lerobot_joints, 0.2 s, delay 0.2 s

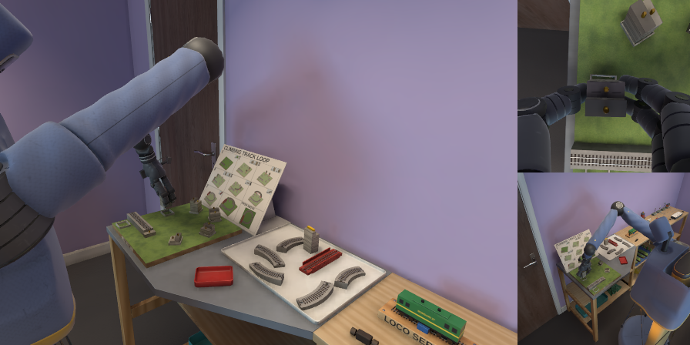R joints 119 -13 -106 104 -69 6 -63, 589 315 89, 30 0 -95, -1 -100 0, 33, tips 0 -28 176, 15 28 177, -15 28 178. Torso joints 603. Camera 98 -824 566, 63 72 -29, 76 -65 2
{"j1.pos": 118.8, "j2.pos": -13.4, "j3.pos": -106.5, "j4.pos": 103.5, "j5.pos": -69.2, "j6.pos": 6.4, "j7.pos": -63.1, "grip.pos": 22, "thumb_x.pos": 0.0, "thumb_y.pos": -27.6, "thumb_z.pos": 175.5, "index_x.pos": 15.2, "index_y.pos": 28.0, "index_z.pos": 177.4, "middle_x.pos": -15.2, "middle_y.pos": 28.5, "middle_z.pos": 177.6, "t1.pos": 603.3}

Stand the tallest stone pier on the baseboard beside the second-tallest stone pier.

{"j1.pos": 117.4, "j2.pos": -14.1, "j3.pos": -107.7, "j4.pos": 102.5, "j5.pos": -68.7, "j6.pos": 5.2, "j7.pos": -62.9, "grip.pos": 12, "thumb_x.pos": 0.0, "thumb_y.pos": 2.1, "thumb_z.pos": 162.5, "index_x.pos": 15.2, "index_y.pos": 2.1, "index_z.pos": 168.4, "middle_x.pos": -15.2, "middle_y.pos": 4.3, "middle_z.pos": 169.2, "t1.pos": 603.5}
